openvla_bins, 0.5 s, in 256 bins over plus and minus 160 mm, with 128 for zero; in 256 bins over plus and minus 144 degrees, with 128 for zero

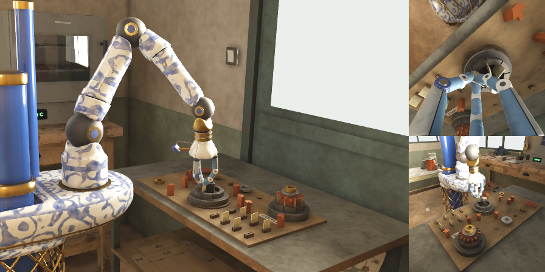R -3 152 1514, 1 95 31, 53 -26 81, 3, tips 0 -16 147, 6 2 145, -6 2 145. Base. Camera 583, 5 -97 -23

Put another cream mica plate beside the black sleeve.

128 129 128 128 128 128 18 128 128 128 128 128 128 128 128 128 128 128 128
